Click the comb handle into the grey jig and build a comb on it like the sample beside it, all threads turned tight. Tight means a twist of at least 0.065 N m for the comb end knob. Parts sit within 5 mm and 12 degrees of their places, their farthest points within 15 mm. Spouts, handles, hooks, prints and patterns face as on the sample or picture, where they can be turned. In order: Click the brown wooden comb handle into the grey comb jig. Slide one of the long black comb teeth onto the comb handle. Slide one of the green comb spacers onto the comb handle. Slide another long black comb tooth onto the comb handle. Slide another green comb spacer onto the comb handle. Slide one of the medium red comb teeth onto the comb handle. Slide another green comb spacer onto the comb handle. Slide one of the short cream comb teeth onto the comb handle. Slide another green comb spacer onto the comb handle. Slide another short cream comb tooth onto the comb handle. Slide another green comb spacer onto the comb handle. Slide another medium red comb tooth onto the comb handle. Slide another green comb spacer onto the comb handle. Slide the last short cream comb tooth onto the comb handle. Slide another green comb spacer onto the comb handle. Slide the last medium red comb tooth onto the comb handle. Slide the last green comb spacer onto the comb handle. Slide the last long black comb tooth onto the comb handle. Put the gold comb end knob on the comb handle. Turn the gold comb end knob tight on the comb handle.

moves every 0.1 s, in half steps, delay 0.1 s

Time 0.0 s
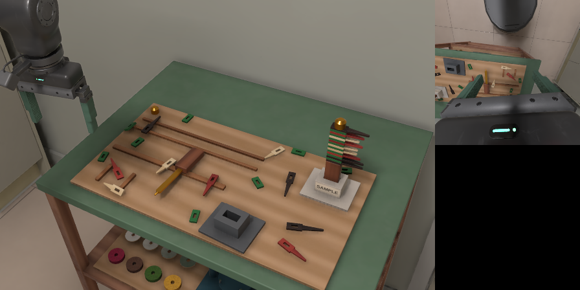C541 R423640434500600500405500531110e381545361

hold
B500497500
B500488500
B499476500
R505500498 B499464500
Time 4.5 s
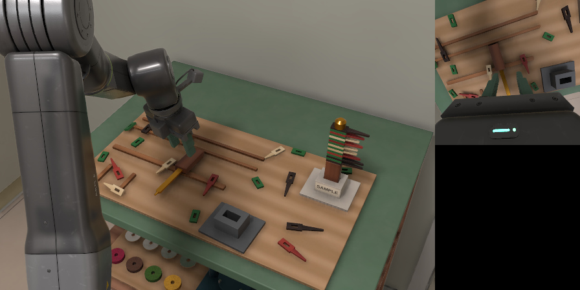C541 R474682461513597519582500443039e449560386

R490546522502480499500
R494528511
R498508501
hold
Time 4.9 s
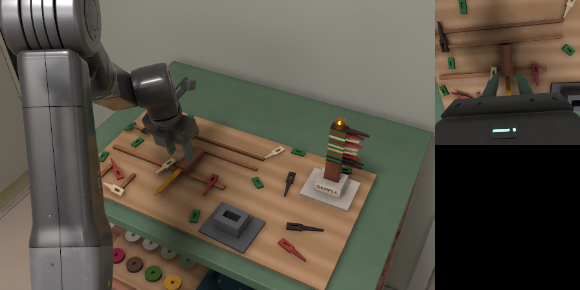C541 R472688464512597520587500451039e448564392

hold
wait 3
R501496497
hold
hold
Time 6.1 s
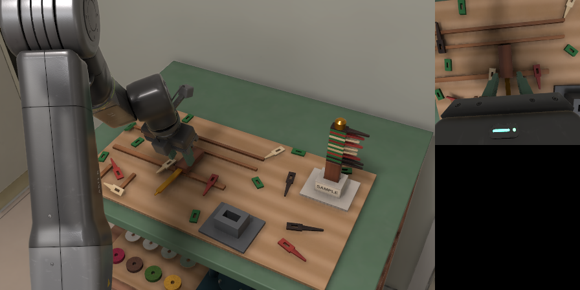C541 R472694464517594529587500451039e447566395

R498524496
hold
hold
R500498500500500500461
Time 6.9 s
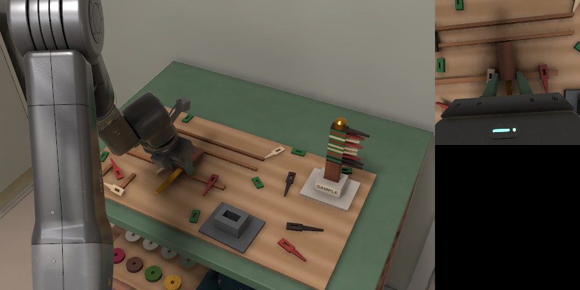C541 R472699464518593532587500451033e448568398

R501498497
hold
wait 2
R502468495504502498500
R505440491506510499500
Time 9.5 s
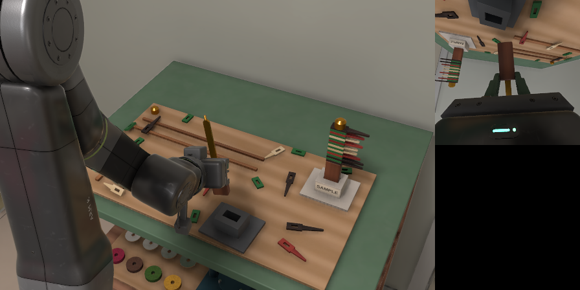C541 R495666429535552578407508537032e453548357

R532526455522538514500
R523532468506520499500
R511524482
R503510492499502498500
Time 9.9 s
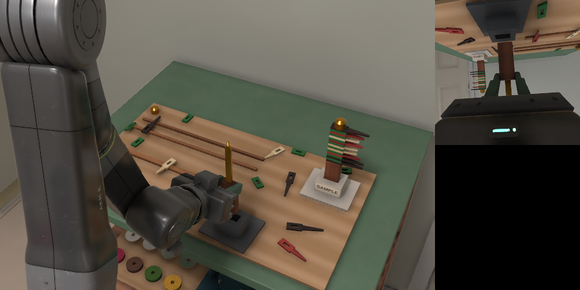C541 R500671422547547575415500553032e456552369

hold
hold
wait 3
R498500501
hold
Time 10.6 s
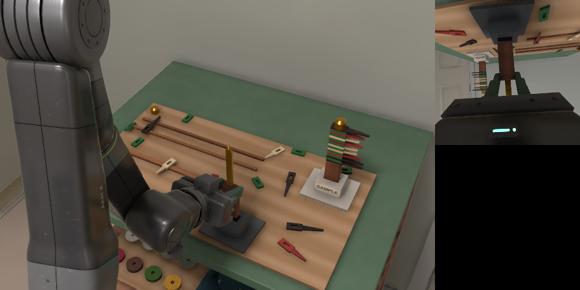C541 R500672422548547574416500554032e456553370

hold
R500500500
R500502500
R500504500
R500506500
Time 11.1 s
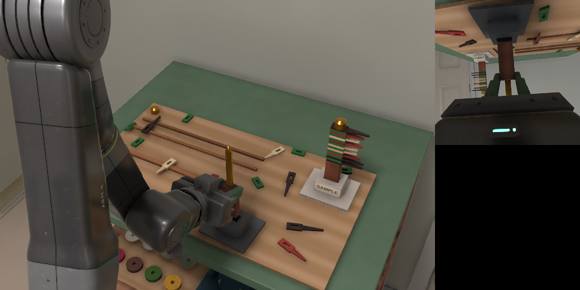C541 R500672422548547575416500554032e456553371

R499508498
R499510498
R500510500
R500510500
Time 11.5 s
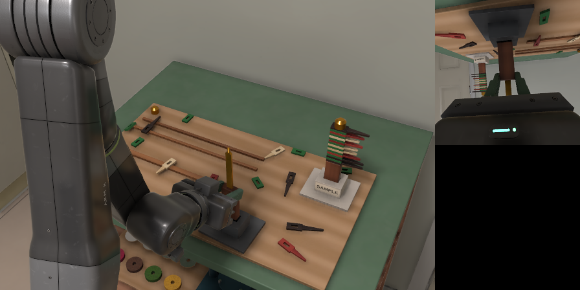C541 R500674422548547575416500554032e457555376

R499508498
R499508498
R499510498
R499510498
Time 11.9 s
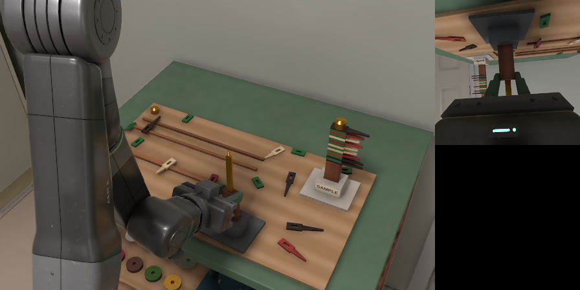C541 R500676422548547574416500554032e458557380

R500508500
R499508498
R499510498
R499510498
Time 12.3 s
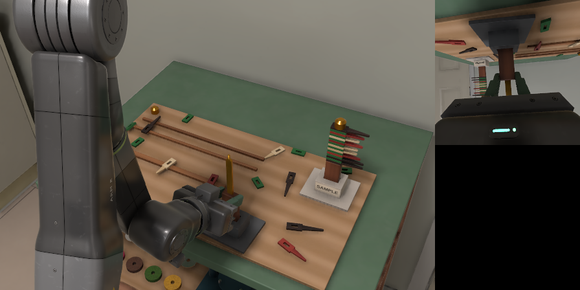C541 R500679422548547575416500554032e458560384

R500510500
R500508500
R499508498
R499510498
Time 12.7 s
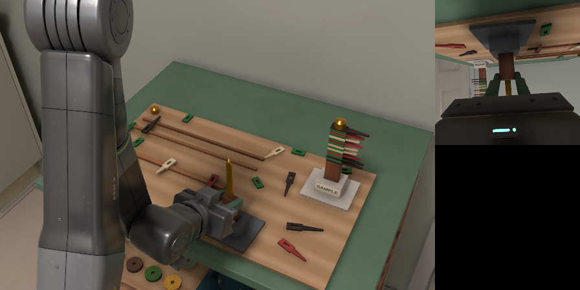C541 R500681422548547574416500554032e459562388

R499510498
R499510498
R499514498
R500516500
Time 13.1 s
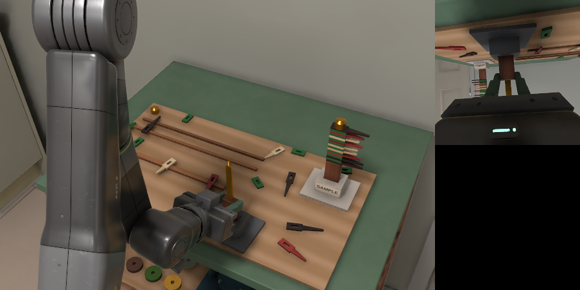C541 R500682422548545575416500554032e460564392

R500520500496500502500
R500522500
hold
hold
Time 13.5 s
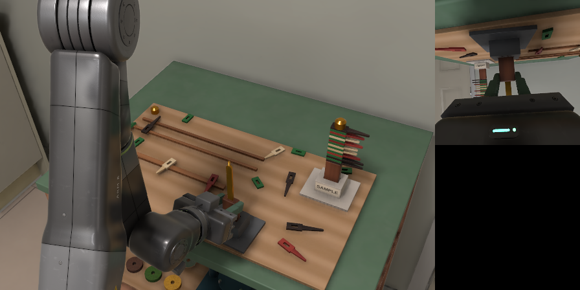C541 R501683422549544575416500554033e460566394

hold
R499508498
R499502498495500504517
hold
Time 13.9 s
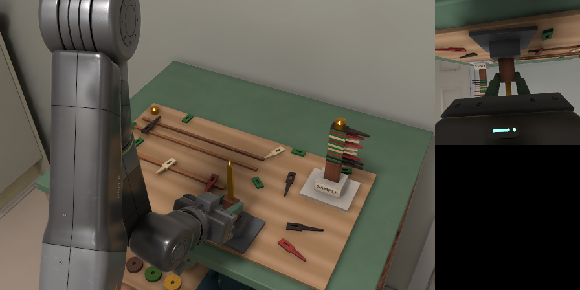C541 R501683422549545575416500554032e460565393

hold
hold
hold
R499498498
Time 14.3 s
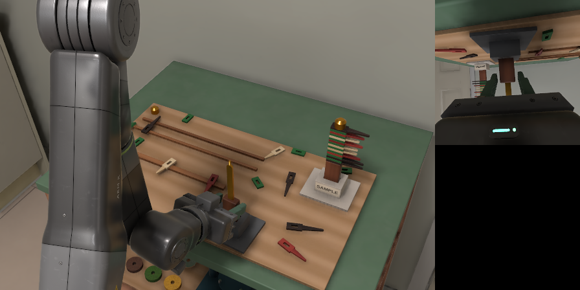C541 R501683422548546574416500554049e460565392

hold
hold
hold
R497468499500500509500
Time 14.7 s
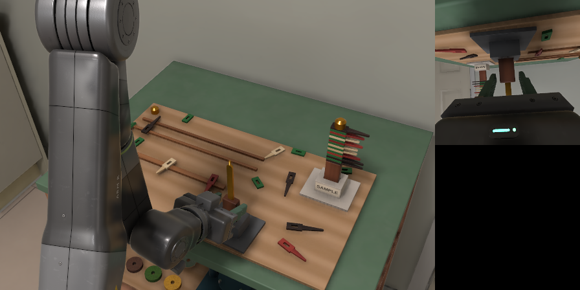C541 R500683422548547574416500554049e460564392

R494436496500500520500
R493426490494498525500
R492436493485494529500
R490438493481492531500
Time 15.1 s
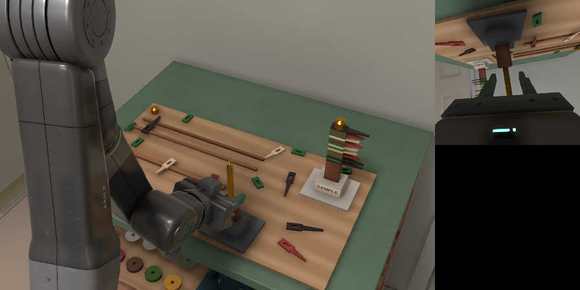C541 R499671421540556573416489554049e455548355

R492438497476488529500
R498440501468486526500
R504444505462484524500
R522482521453482521500
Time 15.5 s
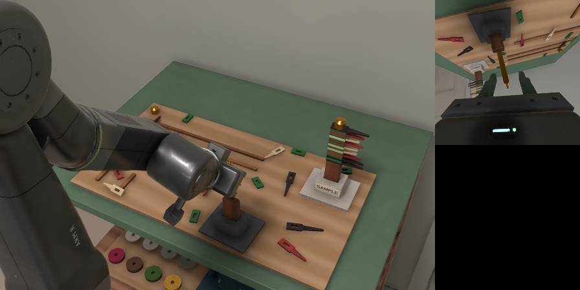C541 R499657421520576562415483549049e449545333

R544532544445482518500
R557564558438482517500
R559568557438482517477
R557564553438482517500
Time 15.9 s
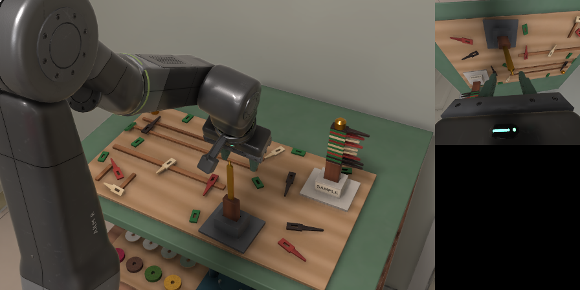C541 R509664430501597526410490543049e464551363

R556560552438484517500
R559556553437486515500
R560554554439486515500
R560560556450490511500
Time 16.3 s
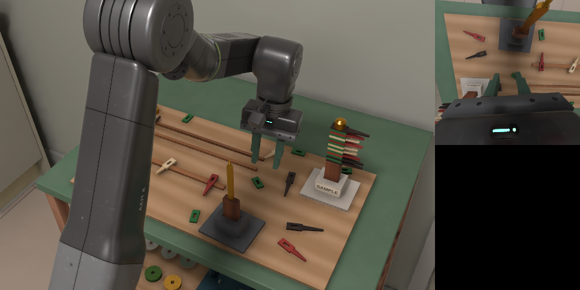C541 R522677443488597478406497535026e482575398

R559568559464496507500
R546566547481500502500
R528558529494502501500
R512532512
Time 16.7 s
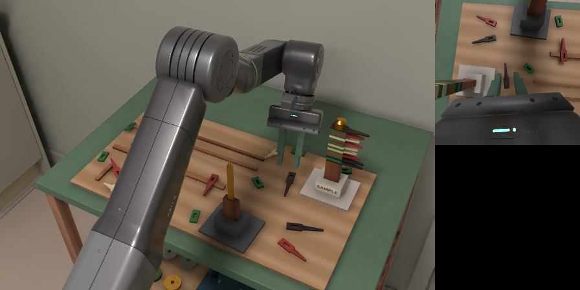C541 R534692454484588455406500533026e491601415

R502512504
hold
hold
hold
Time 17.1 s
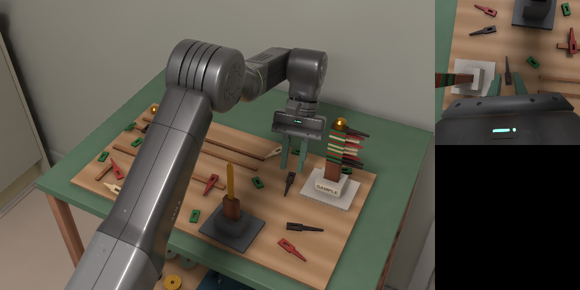C541 R535694455484588455406500533026e492603416

hold
hold
R497496497
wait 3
R500516500
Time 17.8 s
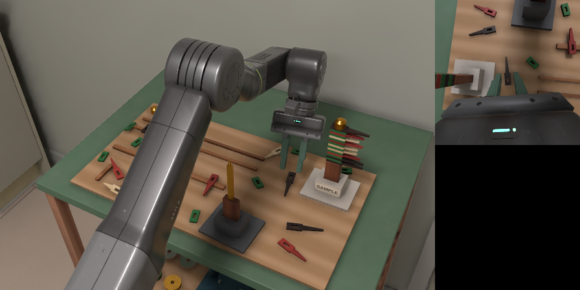C541 R534694455484588455406500533026e492602416

R500532500502498499500
R499534498
R499524498
R499512498
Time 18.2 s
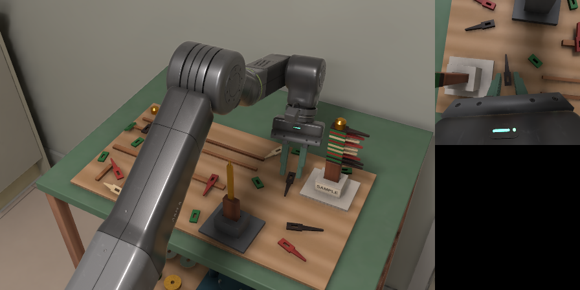C541 R535700455484588456405500532026e492605417

hold
hold
R499498498500500500474
hold
hold
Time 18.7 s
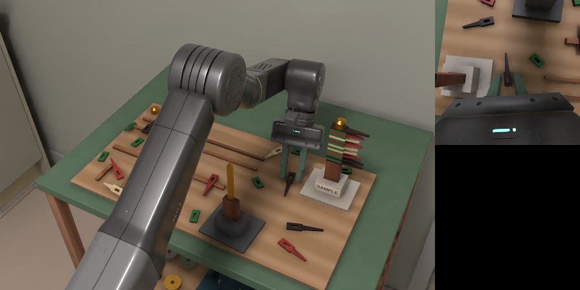C541 R535701455484588456405500532026e492606417

hold
hold
hold
R492470493500498500500
R484438483500492500500
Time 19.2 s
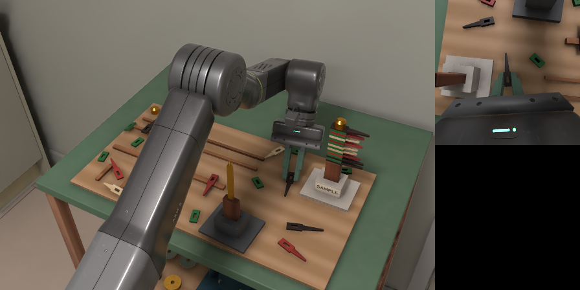C541 R535701455484588456405499532016e492604416

R471416469499470498500
R460408455499448498500
R454408446500434500500
R452412443500428500500
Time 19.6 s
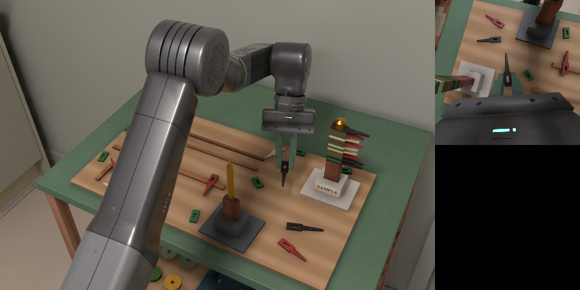C541 R528683447498589454400500504016e480583406

R449414446498426501500
R449412446498426501500
R449414446500428500500
R448416447500430500500
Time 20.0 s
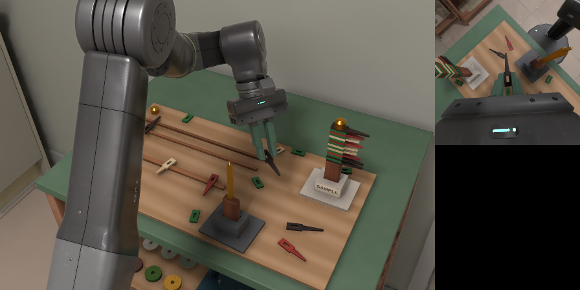C541 R517664435523588460414500450016e464562386

R445428446499436498500
R445446446500448500500
R453478453500468500500
R465506465
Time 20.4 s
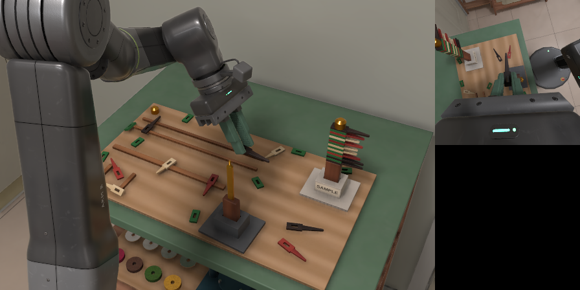C541 R505650424539588474444501417016e453550364

R481512482498498501500
hold
hold
hold
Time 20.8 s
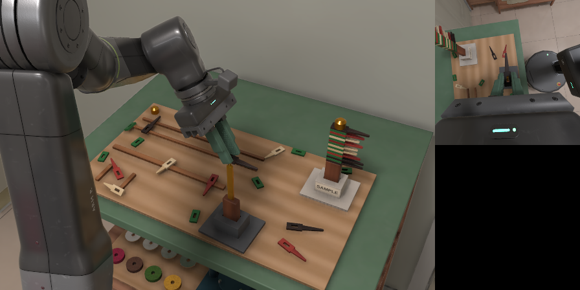C541 R501651420540588474446500416016e452550363

hold
hold
R501500497
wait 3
R500500500
R500502500
R499504498
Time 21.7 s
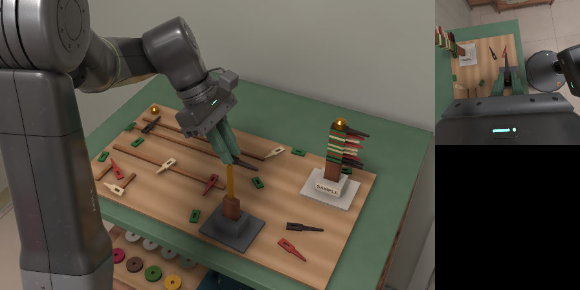C541 R502652420540588474446500416016e453550363

R499506498
R499508498
R501508497
R501508497
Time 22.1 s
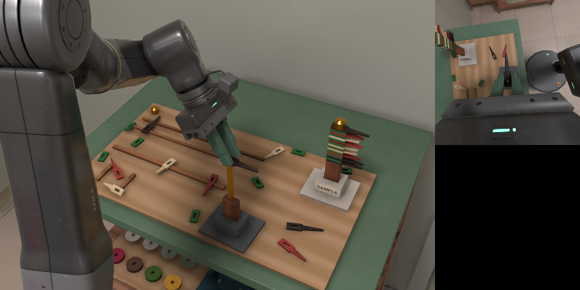C541 R502653420540588474446500416016e453550364

R499508498
R499508498
R499508498
R499508498
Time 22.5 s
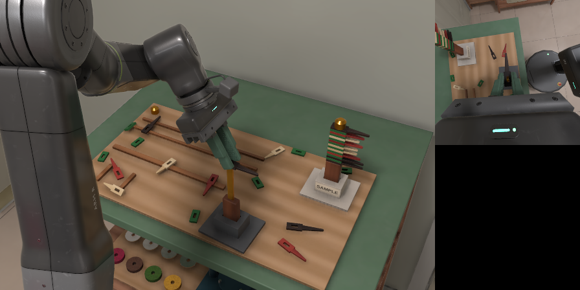C541 R502655420540588474446500416016e453551365

R499508498
hold
R500502500
hold
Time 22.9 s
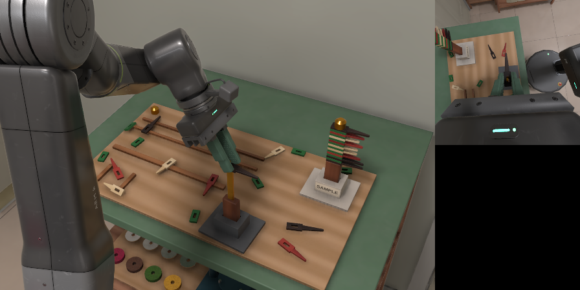C541 R502657420540588474446500416016e453551366

hold
hold
R501528497
R501560497
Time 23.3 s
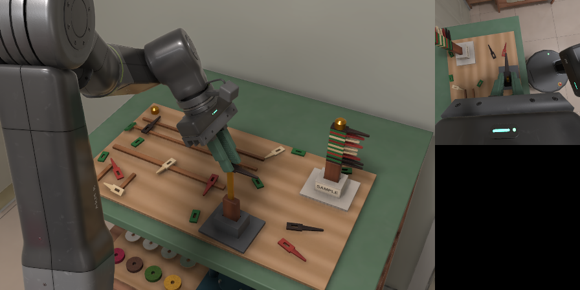C541 R502659420540588474446500416016e453552368

R499578498
R499580498
R499564498
R499542498503500501510
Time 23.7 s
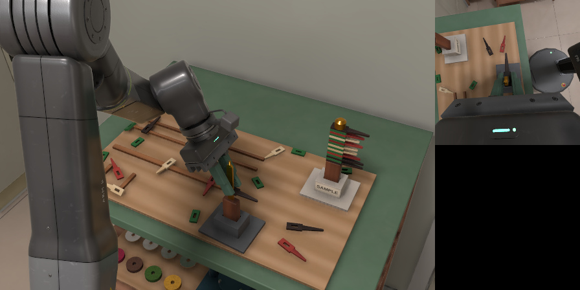C541 R502676420540588474446500416016e455556379

R499520498502500499509
R501506497500500500500
hold
R499498498
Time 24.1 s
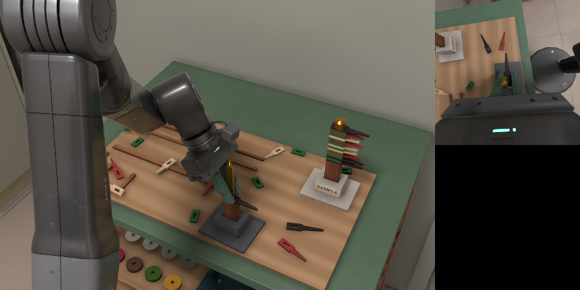C541 R502679420539588474446500416026e456557381

hold
hold
hold
R489472505
R474444516500502500503
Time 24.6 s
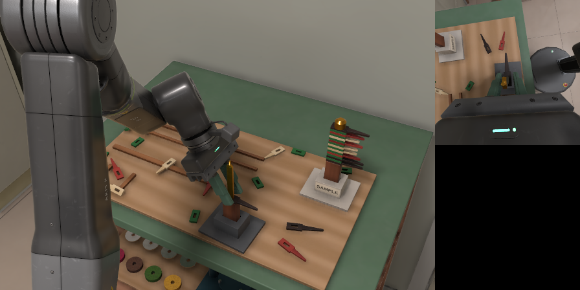C541 R501678420539588474446500416025e455557379

R454428529500510500500
R436430544500522500500
R428466563500544500500
R424508580500562500500
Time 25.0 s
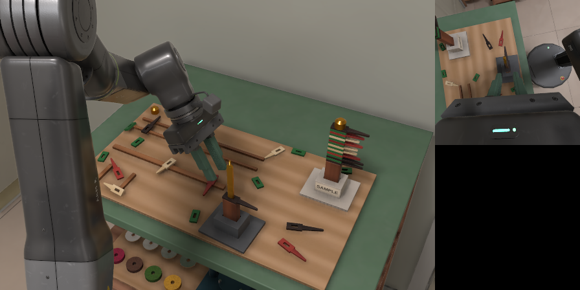C541 R490664429536588470436501423028e450556379

R426532588498570501500
R426538588498570501500
R426540588500572500500
R426540588502572499500
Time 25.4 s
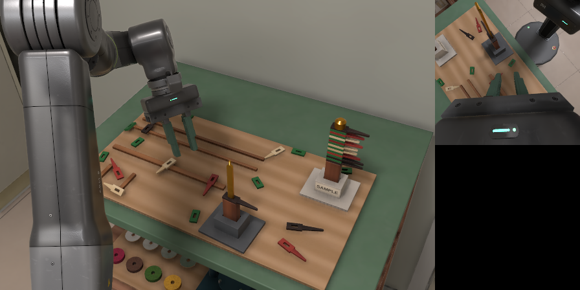C541 R473670448516588455406500466028e447571401

R427540590503572501500
R426542593501572502500
R426542595501572502500
R428542594501570502500
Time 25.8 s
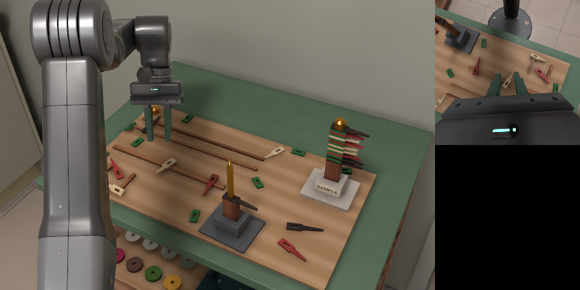C541 R457679469491588453402501519028e446587416

R431546590503564501500
R438550583502552499500
R456552559500532500500
R476548535501514502500
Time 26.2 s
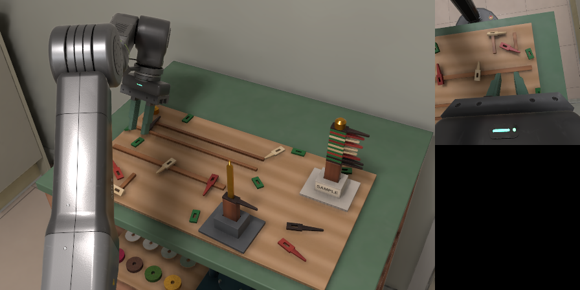C541 R442689488473588461419501558028e445603426

R491530515
hold
hold
hold
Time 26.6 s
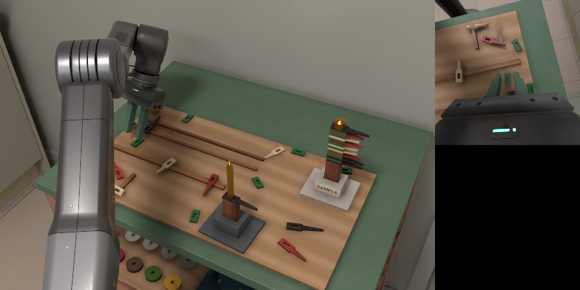C541 R440694491471588462421500561028e444606428

hold
hold
R503498497
hold
hold
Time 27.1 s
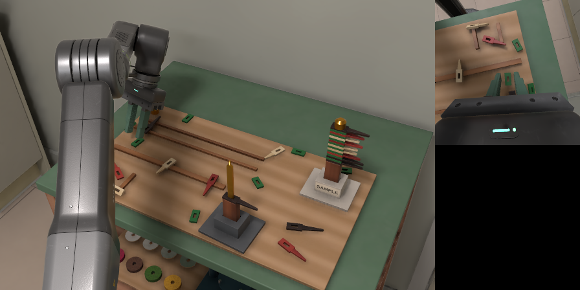C541 R440694491471588462421500561028e444606428

hold
R502514499
R502528499
R502532499500502500500
R501524497
